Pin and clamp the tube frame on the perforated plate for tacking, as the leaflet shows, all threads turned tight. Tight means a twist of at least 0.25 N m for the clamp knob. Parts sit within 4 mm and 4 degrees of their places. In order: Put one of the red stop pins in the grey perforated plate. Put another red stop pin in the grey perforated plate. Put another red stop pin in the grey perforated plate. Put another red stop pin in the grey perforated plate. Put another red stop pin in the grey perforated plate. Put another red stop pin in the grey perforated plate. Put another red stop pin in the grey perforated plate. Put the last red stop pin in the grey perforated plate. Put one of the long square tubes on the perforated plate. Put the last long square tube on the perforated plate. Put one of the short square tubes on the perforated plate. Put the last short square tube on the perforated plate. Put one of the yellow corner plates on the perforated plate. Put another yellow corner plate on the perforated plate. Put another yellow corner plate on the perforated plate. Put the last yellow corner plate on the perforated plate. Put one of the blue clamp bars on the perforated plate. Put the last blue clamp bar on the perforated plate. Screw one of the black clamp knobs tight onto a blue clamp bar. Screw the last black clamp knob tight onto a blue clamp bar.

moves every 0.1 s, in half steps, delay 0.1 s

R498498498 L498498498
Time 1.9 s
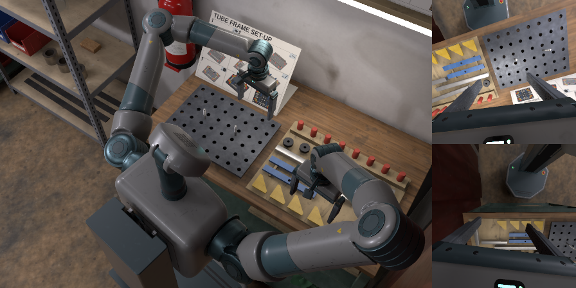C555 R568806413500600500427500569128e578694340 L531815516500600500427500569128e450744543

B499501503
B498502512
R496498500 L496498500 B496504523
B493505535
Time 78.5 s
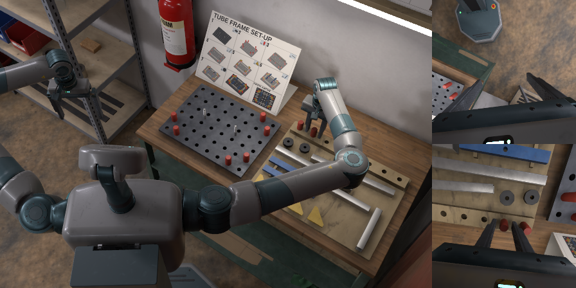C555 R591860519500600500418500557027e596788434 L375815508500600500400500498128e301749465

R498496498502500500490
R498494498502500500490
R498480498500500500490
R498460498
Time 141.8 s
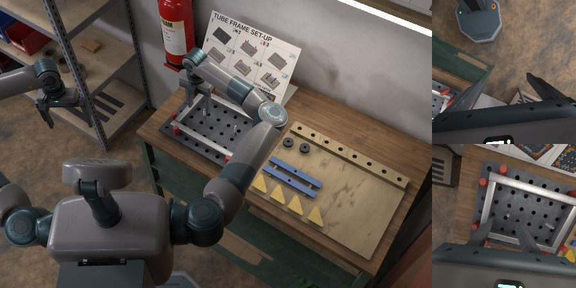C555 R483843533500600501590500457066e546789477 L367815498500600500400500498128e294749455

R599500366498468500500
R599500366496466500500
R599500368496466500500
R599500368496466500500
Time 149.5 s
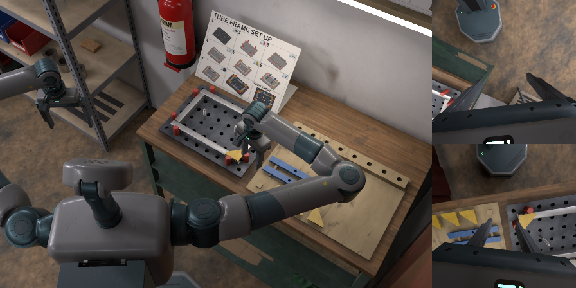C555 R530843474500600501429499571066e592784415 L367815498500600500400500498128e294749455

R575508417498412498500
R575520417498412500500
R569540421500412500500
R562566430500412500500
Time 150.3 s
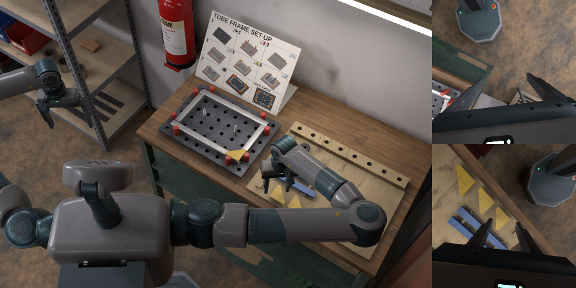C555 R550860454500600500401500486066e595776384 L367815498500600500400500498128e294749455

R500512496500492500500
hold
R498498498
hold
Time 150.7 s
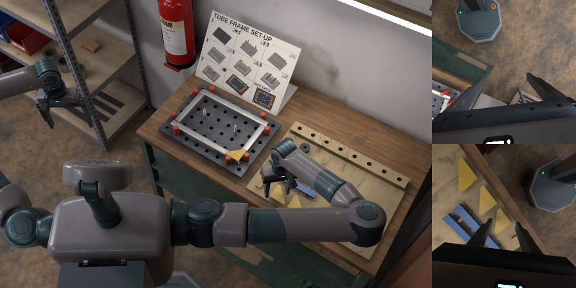C555 R550862453500600500401500483066e595776384 L367815498500600500400500498128e294749455

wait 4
R496496500
hold
hold
R498498498
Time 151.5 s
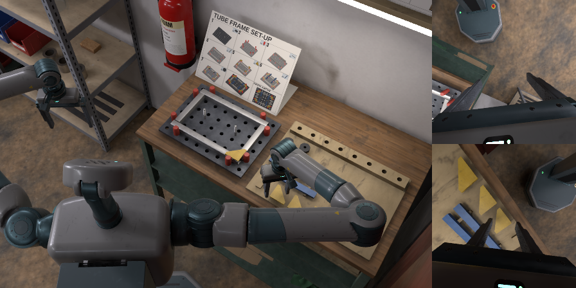C555 R550862454500600500401500483066e596776384 L367815498500600500400500498128e294749455

hold
R500500498
R500512498
R500524498500498500500
R500528498
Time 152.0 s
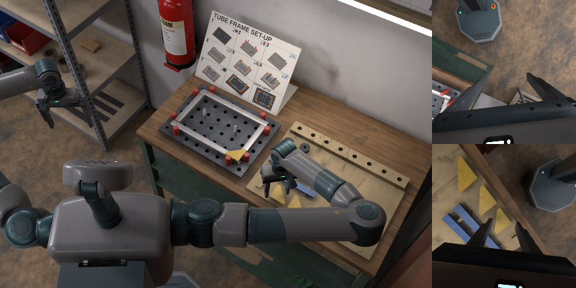C555 R550863453500600500402500483066e596776385 L367815498500600500400500498128e294749455

R500520498
hold
R498502498502500500460
R498498498500500500460
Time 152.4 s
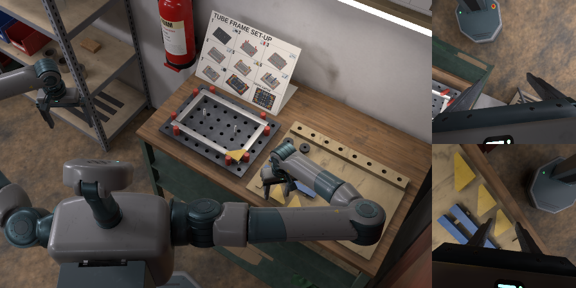C555 R550866454500600500402500482058e596777385 L367815498500600500400500498128e294749455

R498498498500500500460
R498498498500500500490
R498496498500500500490
R498480498500500498490
R498460498500504498500e503506494
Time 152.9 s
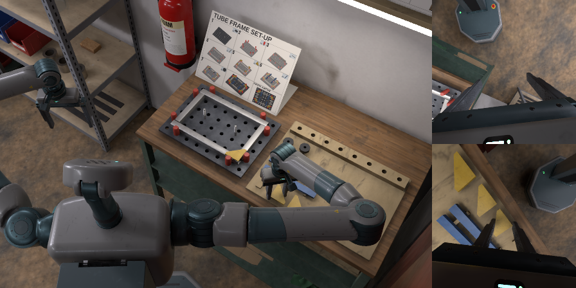C555 R550866453500600500402500482049e596777385 L367815498500600500400500498128e294749455

R498432502500520500500
R497410510500538500500
R495406524500560500500
R492416541500574500500
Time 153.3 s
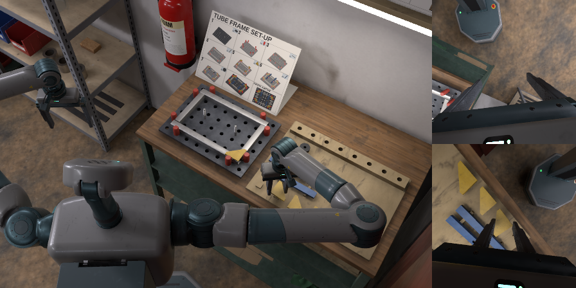C555 R550855454500600500400500496049e596777384 L367815498500600500400500498128e294749455

R490436559500582500500
R488454571500584500500
R488470577500586500500
R488480577500586500500
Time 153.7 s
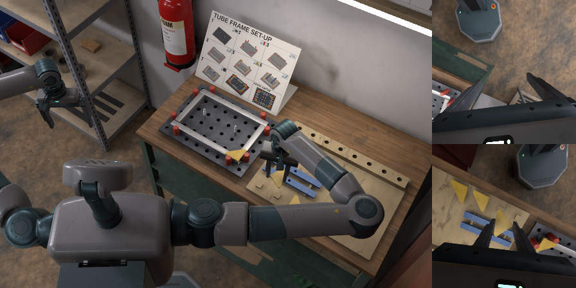C555 R548845465500600500409500542049e595780396 L367815499500600500400500498128e294749455

R488488575500586500500
R488492573502586498500
R486496573502586498500
R486496571502586498500
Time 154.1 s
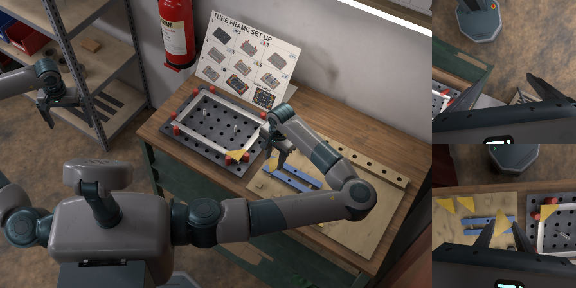C555 R547843478500600500441500581049e593783409 L367815498500600500400500498128e294749455

R488498571500586500500
R488498571502586500500e478512572
R488496571502586500500e476506572
R488496571502586498500
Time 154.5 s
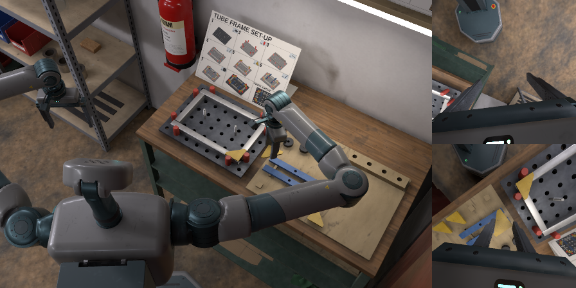C555 R545843490500600499489501599049e590785421 L367815499500600500400500498128e294749455

R488496573502586498500
R488496573500586500500
R488496575502586500500
R488498577502586500500
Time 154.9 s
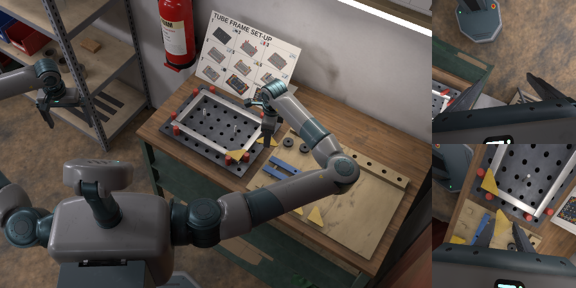C555 R543843503500600499539501592049e586787432 L367815498500600500400500498128e294749455

R488500579502586498500
R487504581500586498500
R487512583500586498500
R487524581502586498500
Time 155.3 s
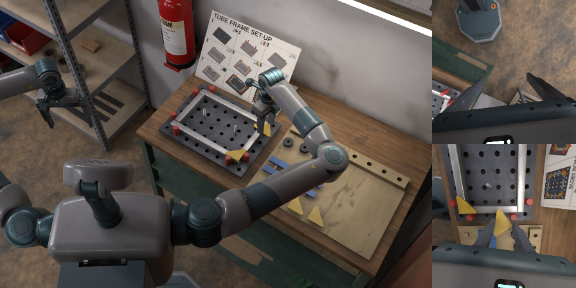C555 R542844517500600499579501562049e579789444 L367815498500600500400500498128e294749455

R489542567502576498500
R493556550502564498500
R499556526502540500500
R507544511
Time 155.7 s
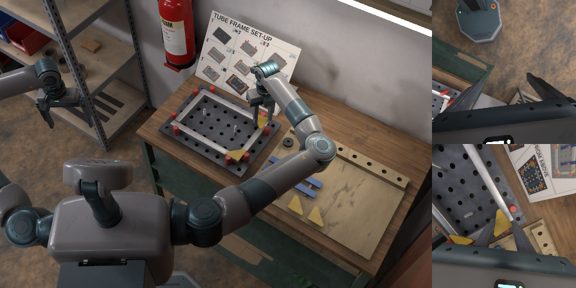C555 R540851528500600499597500523049e574793451 L367815499500600500400500498128e294749455

R510528501502506500500
R508516499
R504508498
hold
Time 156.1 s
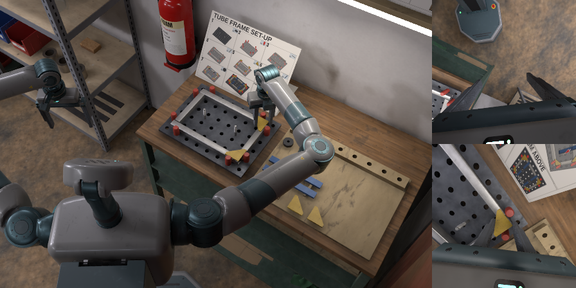C555 R541857529500600500598500517049e574795450 L367815498500600500400500498128e294749455

hold
hold
R498498498500500500510
R498498498500500500509
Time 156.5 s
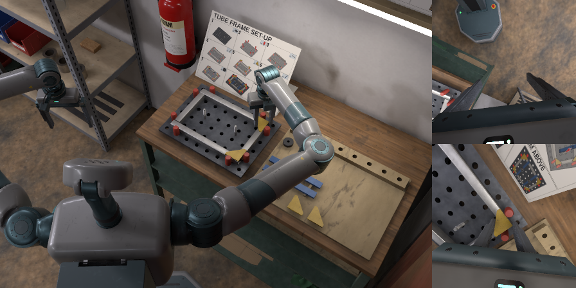C555 R542857530500600500598500518059e574795451 L367815498500600500400500498128e294749455

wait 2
R500496498
R500482498
R500464496
R502444484
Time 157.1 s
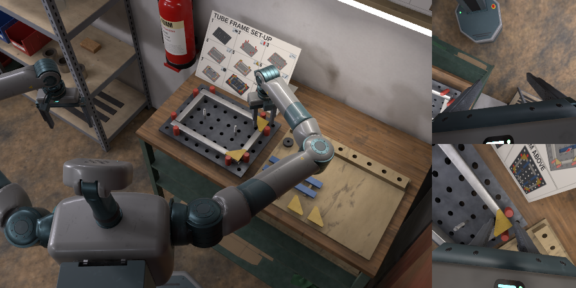C555 R542856530500600500598500518058e574794451 L367815498500600500400500498128e294749455

R506432466500500500508
R518436429e538468450
R527450394
R537470363
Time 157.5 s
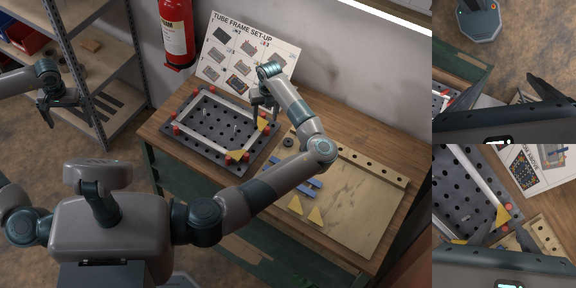C555 R543845523500600500598500518066e580789443 L367815499500600500400500498128e294748455

R538484349
R541494341
R541498341
R541498341
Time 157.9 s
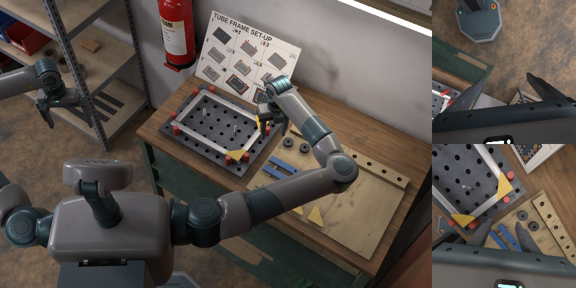C555 R550843498501600501598499518066e591785419 L367815498500600500400500498128e294748455

R539498339
R539498339
R539502339
R539514343e502452333
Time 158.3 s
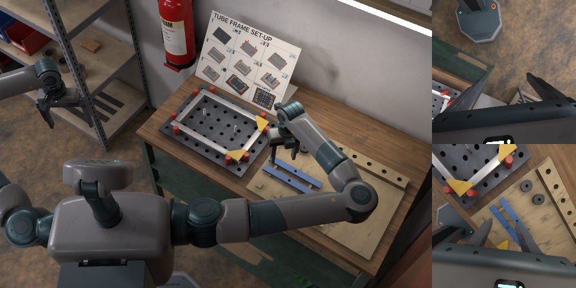C555 R557843472500600501598499518066e596778391 L367815498500600500400500498128e294749455

R536530351498498502500e491458338
R529558374
R522580404
R514586441
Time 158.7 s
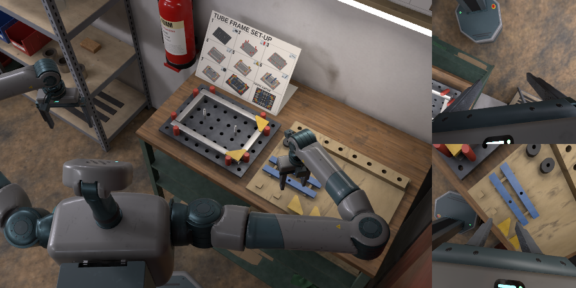C555 R563849448500600500598500518066e593771367 L367815498500600500400500498128e294748455

R507574469
R501546486
R499522494
hold
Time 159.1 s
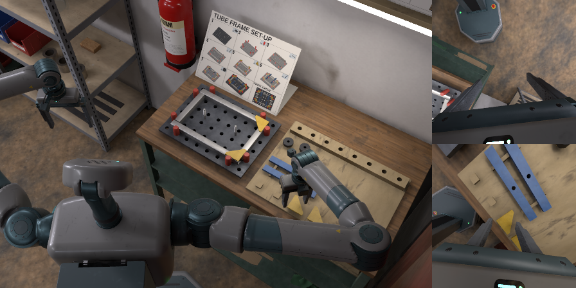C555 R565861443500600500598501518066e593770366 L367815499500600500400500498128e294748455

hold
hold
hold
R498512498
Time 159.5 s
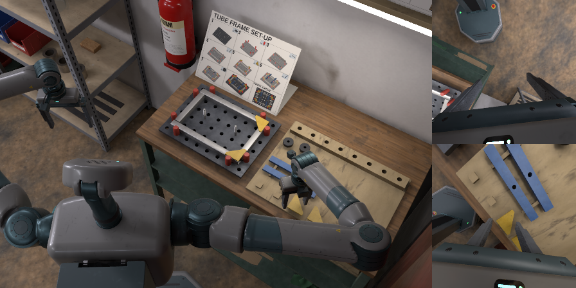C555 R565862442500600500598500518066e593770366 L367815498500600500400500498128e294748455

R500524498500502498500
R500526498
R500518498
R498508498
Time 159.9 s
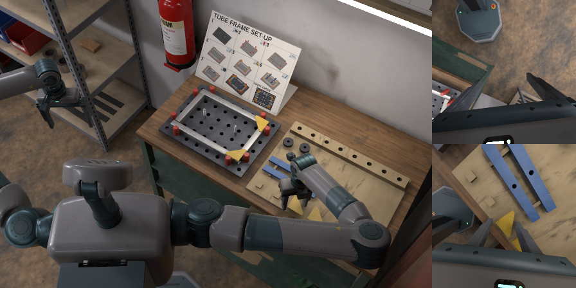C555 R565866442500600500598500518066e593770367 L367815498500600500400500498128e294748455

R498502498502500500460
R498498498502500500460
R498498498500500500460
R498498498500500500490
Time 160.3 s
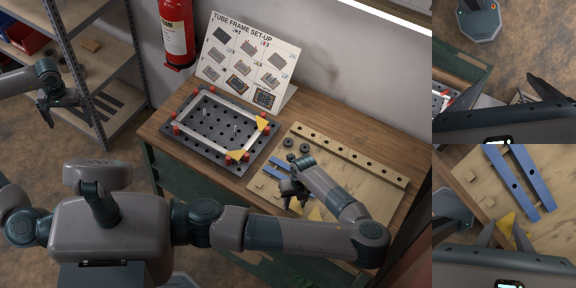C555 R565866442500600500598500518049e593770367 L367815498500600500400500498128e294748455

R498494498500500500490
R498480498500500500490
R498460500
R494426503e497502490
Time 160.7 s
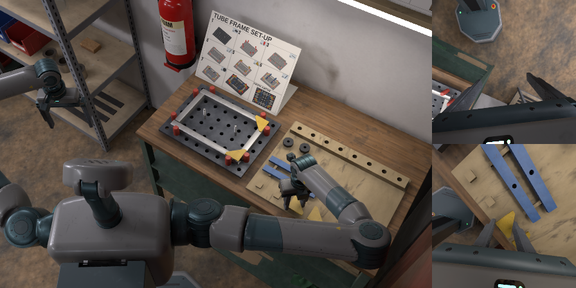C555 R565864442500600500598500518049e593770366 L367815498500600500400500498128e294748455

R485400510e498504496
R459394530e507516531
R432404551e516526574
R403432576e518540633
